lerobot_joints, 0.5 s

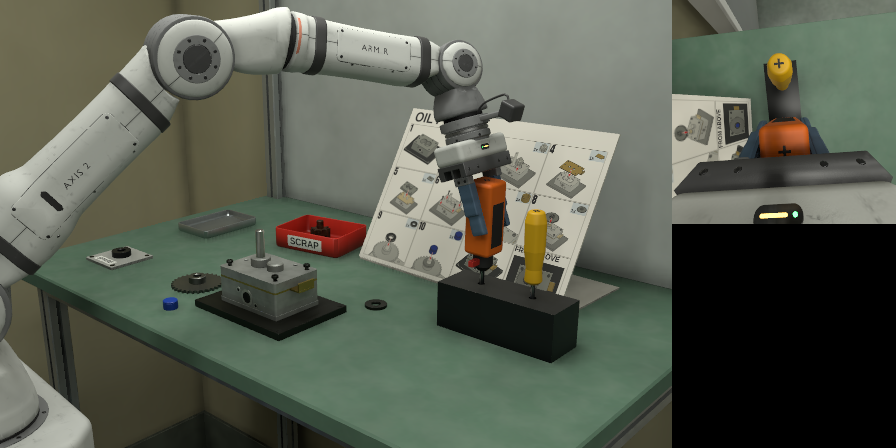R joints 19 42 60 -19 72 72, 695 -288 164, 2 -34 -94, -100 -7 0, 46. Torso joints 448. Camera -182 -963 491, 63 72 -29, 75 -66 -2
{"j1.pos": 18.7, "j2.pos": 41.8, "j3.pos": 59.7, "j4.pos": -19.1, "j5.pos": 71.6, "j6.pos": 72.3, "grip.pos": 41, "t1.pos": 447.9}

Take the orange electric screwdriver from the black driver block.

{"j1.pos": 18.7, "j2.pos": 41.4, "j3.pos": 56.6, "j4.pos": -18.8, "j5.pos": 74.9, "j6.pos": 71.1, "grip.pos": 29, "t1.pos": 447.9}
